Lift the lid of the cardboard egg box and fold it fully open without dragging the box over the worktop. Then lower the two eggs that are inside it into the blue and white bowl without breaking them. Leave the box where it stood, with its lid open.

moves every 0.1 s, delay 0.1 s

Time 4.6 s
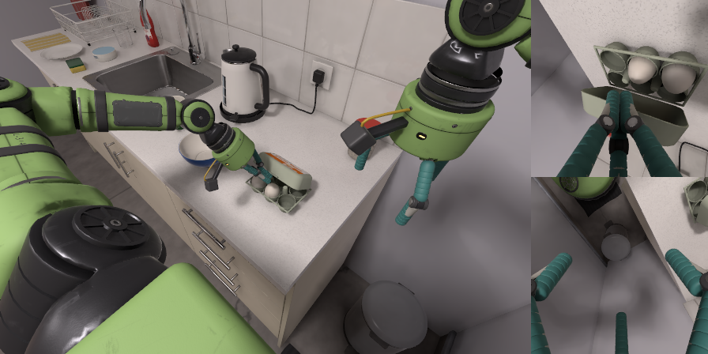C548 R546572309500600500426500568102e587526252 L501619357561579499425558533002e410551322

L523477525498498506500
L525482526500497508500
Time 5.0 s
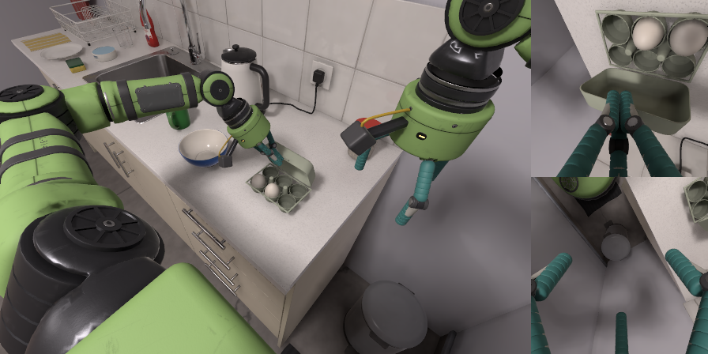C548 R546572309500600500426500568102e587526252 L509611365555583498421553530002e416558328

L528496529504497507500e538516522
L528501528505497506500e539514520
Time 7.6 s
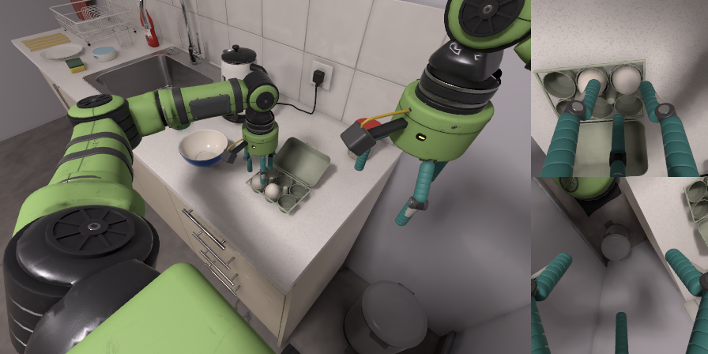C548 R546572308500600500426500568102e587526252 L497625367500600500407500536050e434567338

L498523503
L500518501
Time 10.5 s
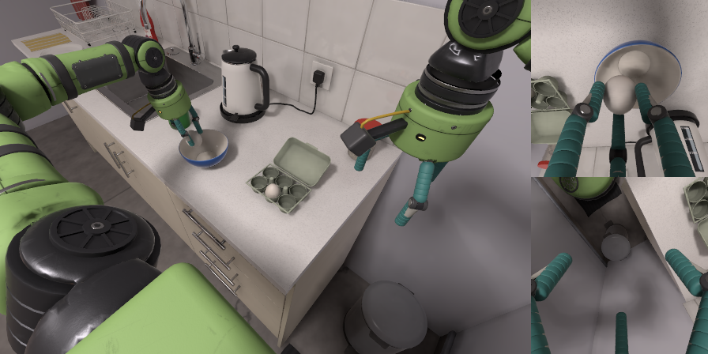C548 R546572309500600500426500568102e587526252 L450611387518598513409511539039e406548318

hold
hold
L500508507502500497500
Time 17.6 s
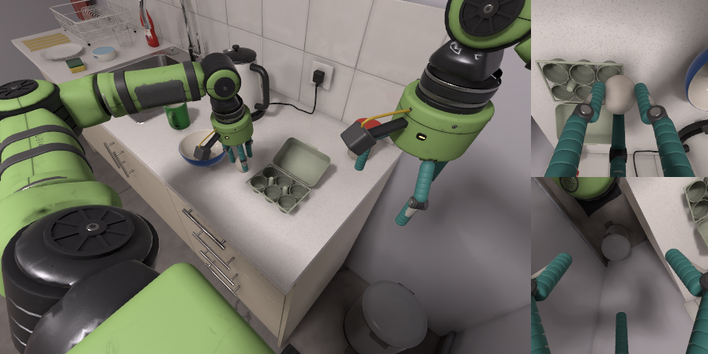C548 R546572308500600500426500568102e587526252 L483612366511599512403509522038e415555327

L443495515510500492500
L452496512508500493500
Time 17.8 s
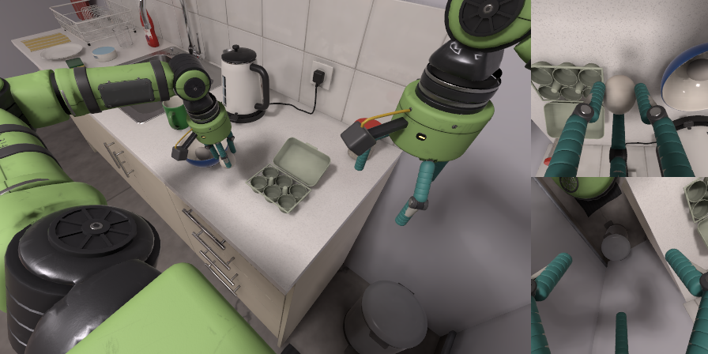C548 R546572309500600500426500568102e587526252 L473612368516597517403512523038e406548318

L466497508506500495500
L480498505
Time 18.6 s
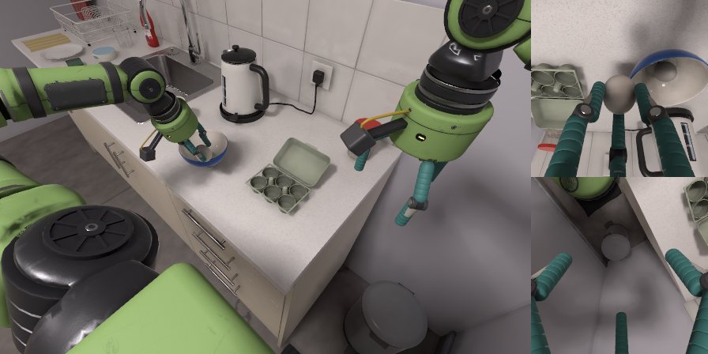C548 R546572309500600500426500568102e587526252 L459611372523594525404517524038e399543307

L499511532503512500500
L499514539504514500500
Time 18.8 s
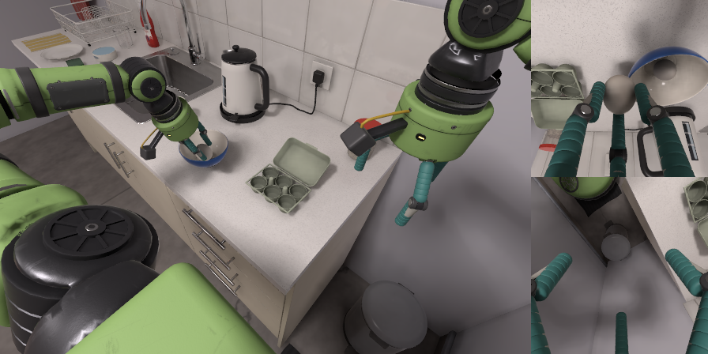C548 R546572309500600500426500568102e587526253 L459611373524594525405517526038e400544309

L499516545505516500500
L498518548506518500500
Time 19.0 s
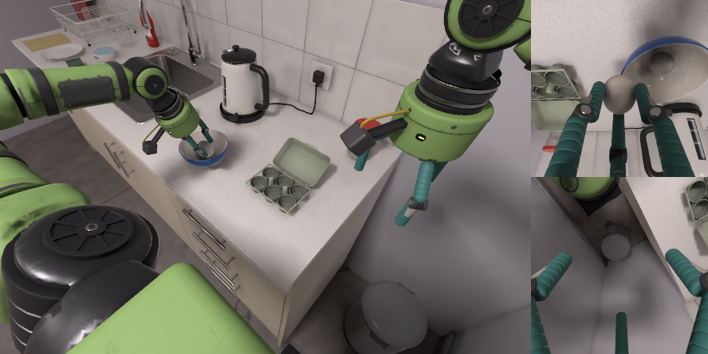C548 R546572309500600500426500568102e587526252 L459613380526593525408517535038e402546312

L498520546506517501500
L499523541505515501500
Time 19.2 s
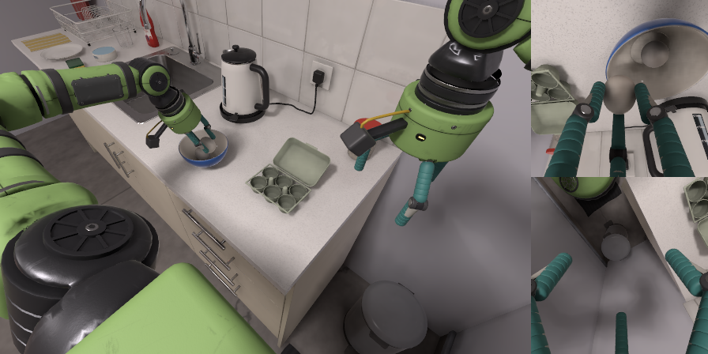C548 R546572308500600500426500568102e587526252 L459616388529593525411516544038e405549316

L501526531504511501500
L503529521503507500500
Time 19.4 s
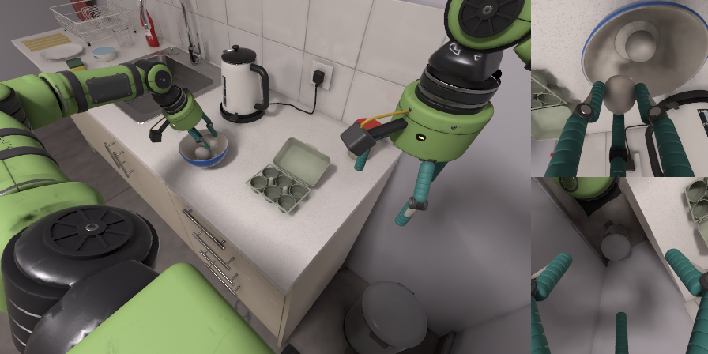C548 R546572309500600500426500568102e587526252 L458620395531592525416514552038e408552321

L503528512502504500500
L503524506
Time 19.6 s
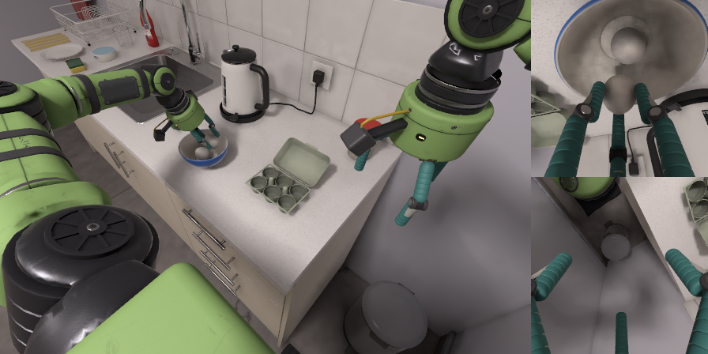C548 R546572308500600500426500568102e587526252 L459624399532592524419513557038e411554324

L502518502
L502514501
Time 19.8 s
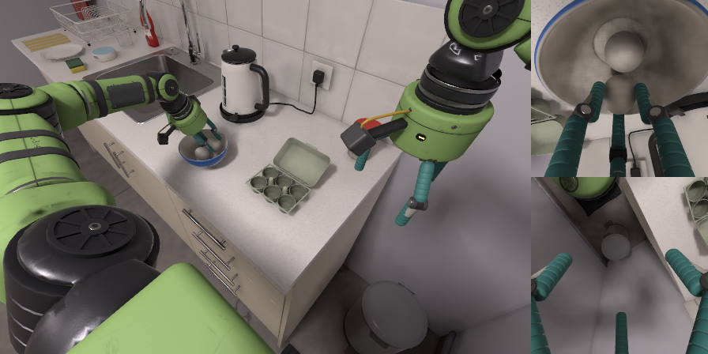C548 R546572308500600500426500568102e587526252 L459629401532591524420513558038e413556325

hold
hold
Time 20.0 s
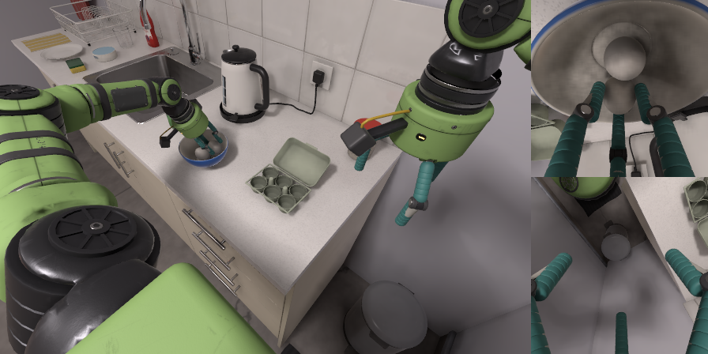C548 R546572309500600500426500568102e587526252 L460631401532591525420513558038e414557326

hold
hold
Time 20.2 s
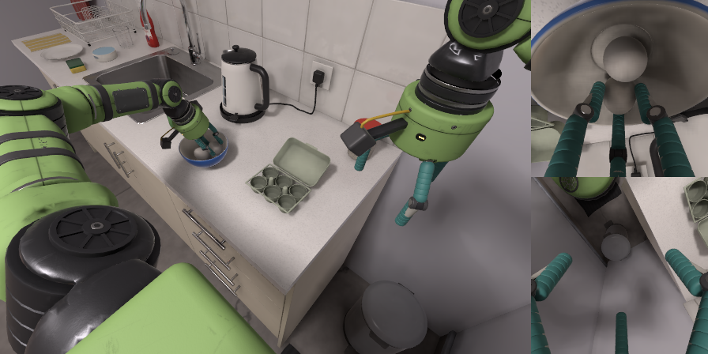C548 R546572309500600500426500568102e587526253 L460632401532591525420513558038e414557327

hold
hold
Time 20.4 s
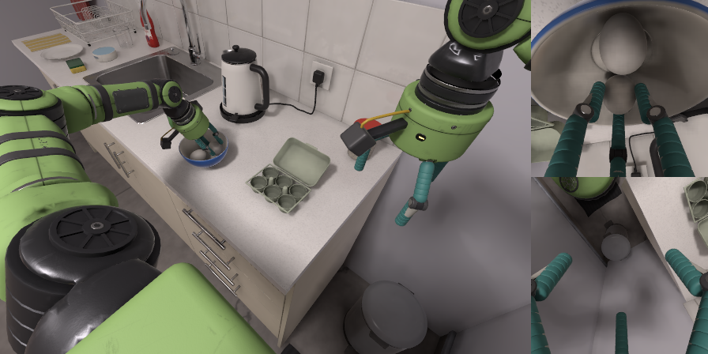C548 R546572309500600500426500568102e587526253 L460632401532591525420512558038e414557327

hold
hold
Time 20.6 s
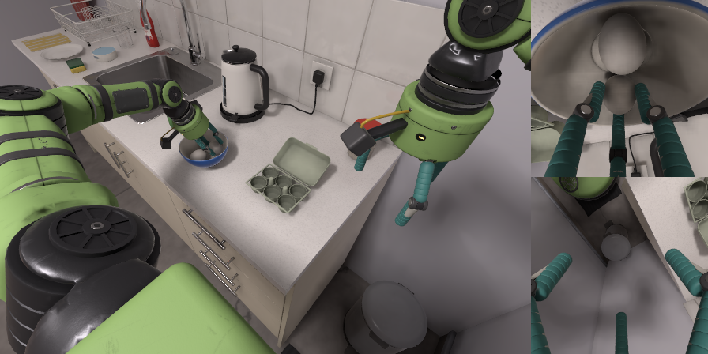C548 R546572309500600500426500568102e587526253 L460632401532591525420512558038e414557327

hold
L500502500500500500509
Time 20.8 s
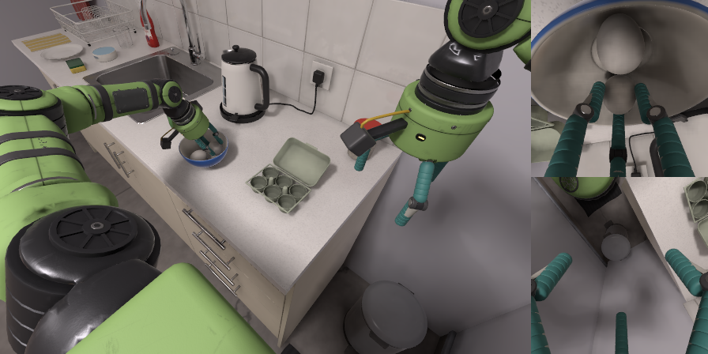C548 R546572309500600500426500568102e587526253 L460632401532591525420512558038e414557327

hold
hold
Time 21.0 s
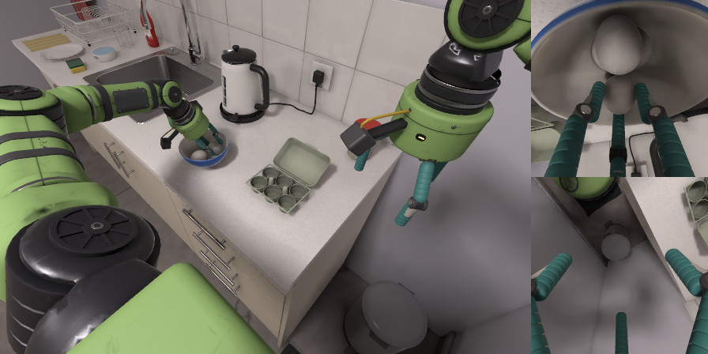C548 R546572309500600500426500568102e587526253 L460632401532591525420512558039e414557327

hold
L500496500
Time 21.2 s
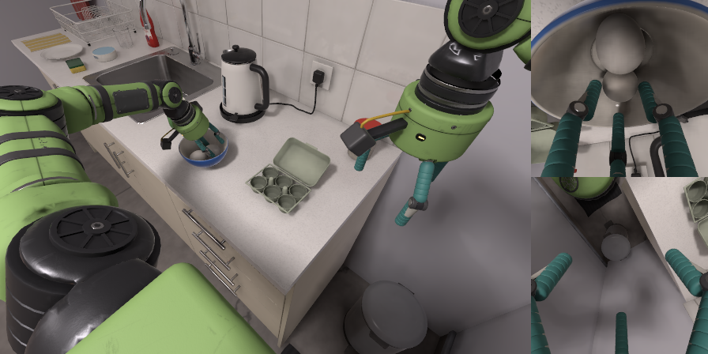C548 R546572309500600500426500568102e587526252 L460633401532591525420512558047e414557326

L498486499
L496473497
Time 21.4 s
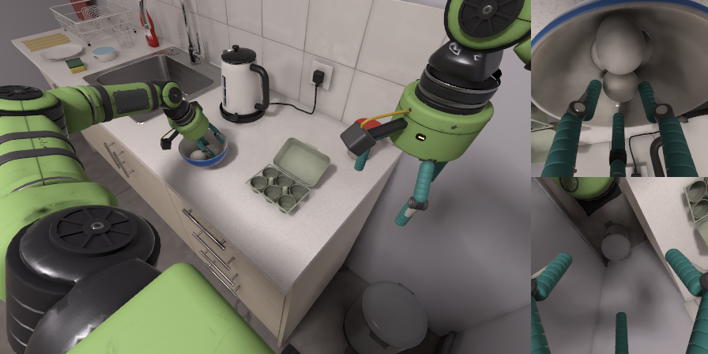C548 R546572309500600500426500568102e587526252 L460632401532591525420512558047e414557326

L491458494
L486448488
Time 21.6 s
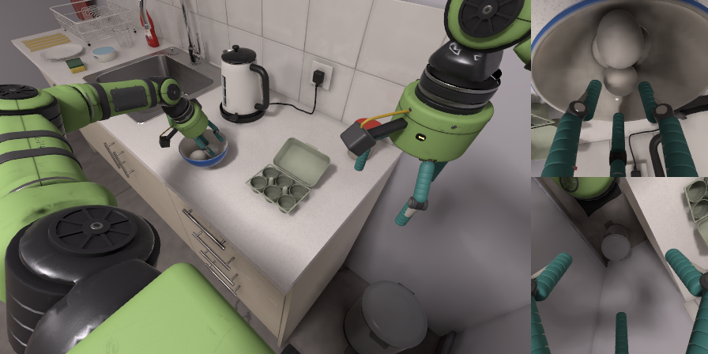C548 R546572308500600500426500568102e587526252 L459629401532591525420512558047e413556325

L479443480
L473445472499500500500
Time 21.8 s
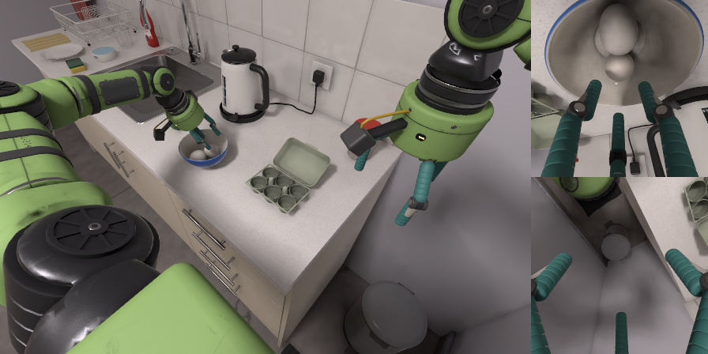C548 R546572308500600500426500568102e587526252 L457621399532591525420512558047e410553323

L469449467e473480463
L469455466e475484462
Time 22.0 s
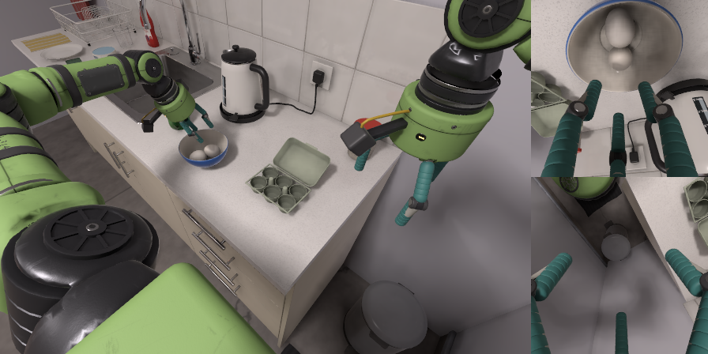C548 R546572309500600500426500568102e587526252 L453612395532591526420512558047e406549318

L474464470
L480474477
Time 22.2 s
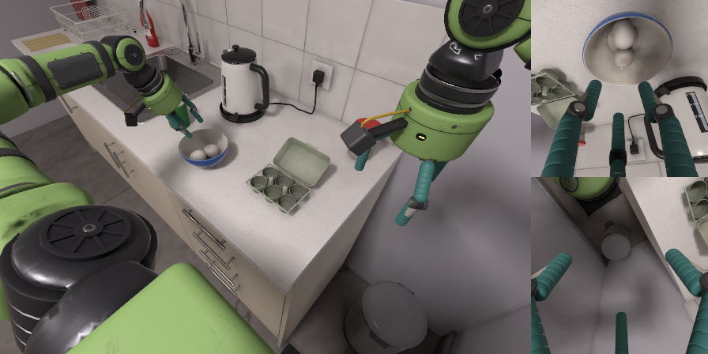C548 R546572309500600500426500568102e587526252 L450606391532591525419512558047e402546312

L488486487
L495493495
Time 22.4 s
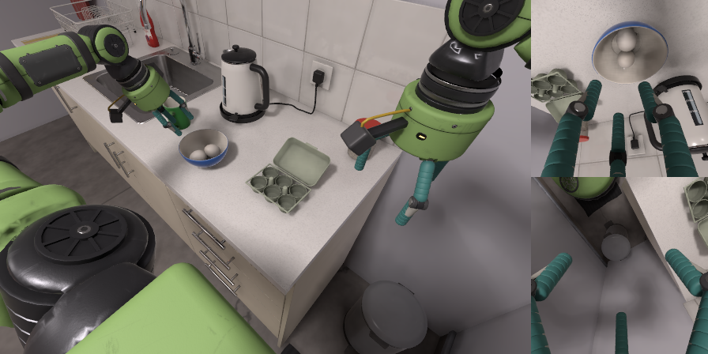C548 R546572309500600500426500568102e587526253 L445600386532591525419512558047e399544307

hold
L500500500
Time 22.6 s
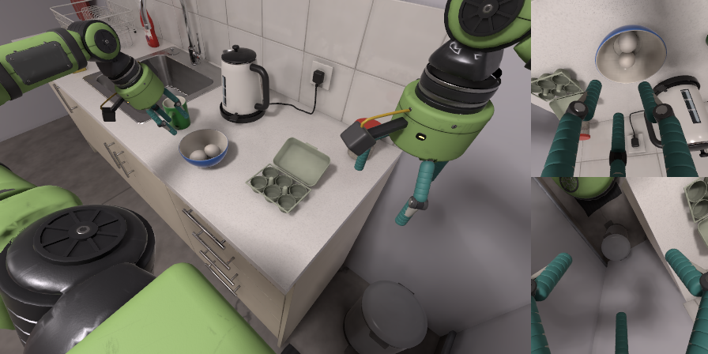C548 R546572309500600500426500568102e587526253 L443597384532591525419512558047e398544305

hold
hold
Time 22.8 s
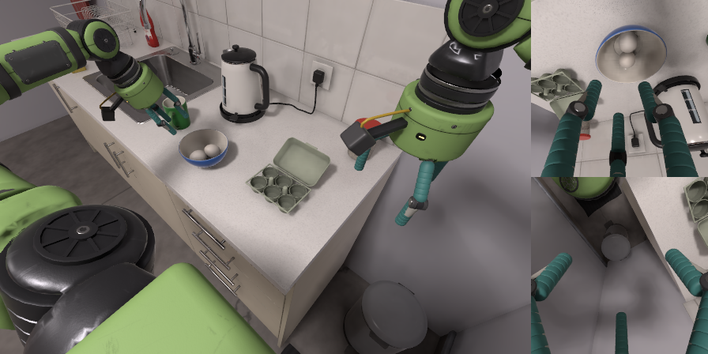C548 R546572308500600500426500568102e587526252 L443597384532591525420513558047e398544305

hold
hold
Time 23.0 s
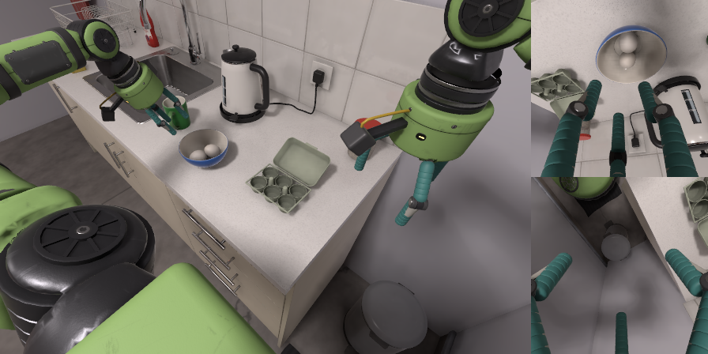C548 R546572309500600500426500568102e587526252 L443597384532591525420513558047e398544305

hold
hold
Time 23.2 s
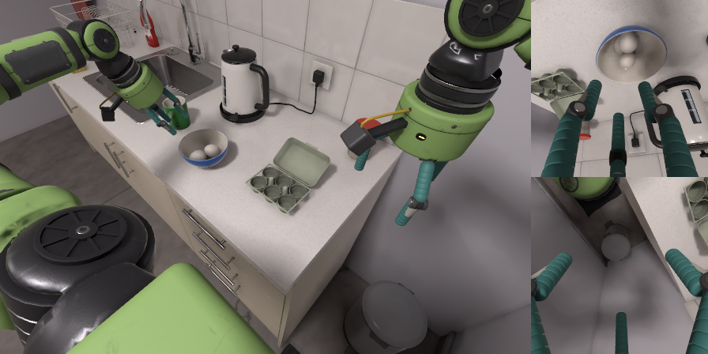C548 R546572309500600500426500568102e587526252 L443597384532591525420513558047e398544305

hold
hold
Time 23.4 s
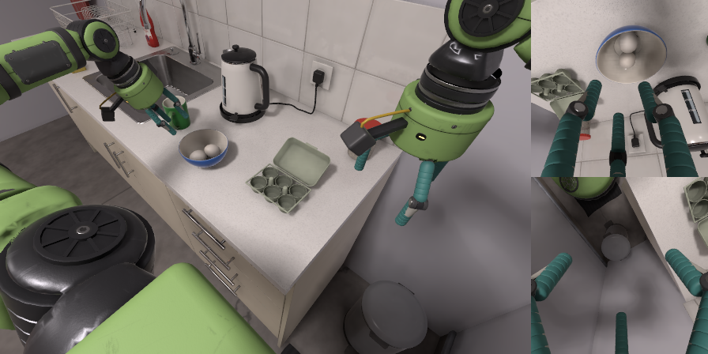C548 R546572309500600500426500568102e587526252 L443597384532591525420513558047e398544305

hold
hold
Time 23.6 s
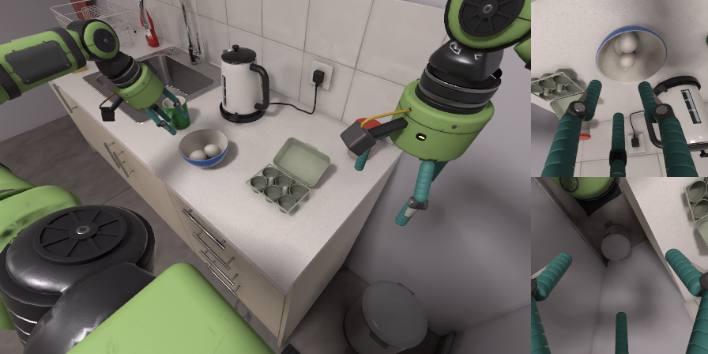C548 R546572309500600500426500568102e587526252 L443597384532591525420513558047e398544305

done
